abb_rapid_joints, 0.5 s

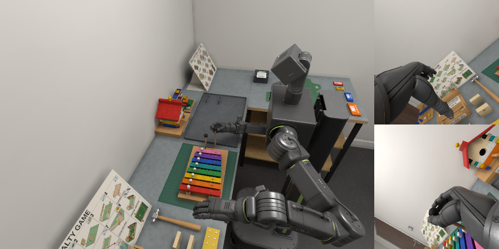R joints -23 9 -12 124 115 -24 -2, 386 -40 991, 18 90 39, 98 -20 0, 18, tips 13 24 105, 18 55 106, 3 54 106, -8 34 56, -18 33 50. L joints 105 128 -69 112 109 -69 -15, 279 552 1180, 35 0 -94, -94 0 -35, 81, tips 13 10 103, 18 -89 104, 3 -90 105, -11 -90 102, -24 -88 86. Torso joints 720. Base. Camera 210 885 1845, 26 -71 -66, -95 -30 -7
T_ROB_R: MoveAbsJ [-22.8,9.0,-12.4,124.4,115.5,-24.4,-2.1], vmax, fine, tool0;
T_ROB_R: g_MoveTo 17.9;
T_ROB_R: Set_thumb [13.1,23.8,105.2];
T_ROB_R: Set_index [18.3,55.0,105.8];
T_ROB_R: Set_middle [3.4,53.7,105.5];
T_ROB_R: Set_ring [-8.0,33.8,55.9];
T_ROB_R: Set_little [-18.2,32.9,50.0];
T_ROB_L: MoveAbsJ [105.1,128.0,-68.6,112.3,108.9,-68.8,-14.6], vmax, fine, tool0;
T_ROB_L: g_MoveTo 80.6;
T_ROB_L: Set_thumb [12.7,10.4,103.3];
T_ROB_L: Set_index [17.7,-89.1,104.2];
T_ROB_L: Set_middle [3.3,-89.6,105.2];
T_ROB_L: Set_ring [-10.5,-90.1,102.1];
T_ROB_L: Set_little [-23.7,-87.9,85.7];
Set_torso [719.9];
Set_base [0.0,0.0,0.0];

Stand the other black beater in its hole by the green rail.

T_ROB_R: MoveAbsJ [-23.1,8.9,-12.4,120.2,123.1,-26.5,-10.8], vmax, fine, tool0;
T_ROB_R: g_MoveTo 3.4;
T_ROB_R: Set_thumb [13.2,33.3,102.8];
T_ROB_R: Set_index [17.9,51.3,105.2];
T_ROB_R: Set_middle [3.9,49.0,103.6];
T_ROB_R: Set_ring [-8.0,33.8,56.0];
T_ROB_R: Set_little [-18.1,32.9,50.0];
T_ROB_L: MoveAbsJ [105.0,127.9,-68.4,112.2,108.9,-68.8,-14.6], vmax, fine, tool0;
Set_base [0.0,0.1,0.0];
